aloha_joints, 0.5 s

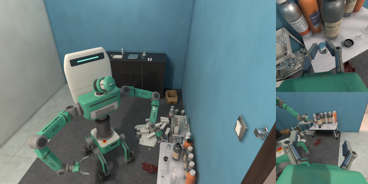R joints 100 59 8 105 57 -67 25, 371 -328 542, 41 91 -7, 82 -40 -40, 116. L joints 50 65 78 102 -16 59 122, 494 499 402, 78 33 -54, 39 -92 0, 26. Torso joints 22. Base. Camera 1343 -527 1843, -67 51 -53, 61 79 -1
[0.873, 1.126, 1.354, 1.779, -0.286, 1.033, 2.136, 0.23, 1.751, 1.031, 0.138, 1.838, 1.003, -1.164, 0.430, 1.00, 0.022, 0.000, 0.000, 0.000]

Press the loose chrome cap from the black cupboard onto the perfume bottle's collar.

[0.875, 1.045, 1.389, 1.636, -0.256, 0.962, 2.119, 0.00, 1.754, 1.032, 0.137, 1.840, 1.003, -1.163, 0.430, 1.00, 0.022, 0.000, 0.000, 0.000]
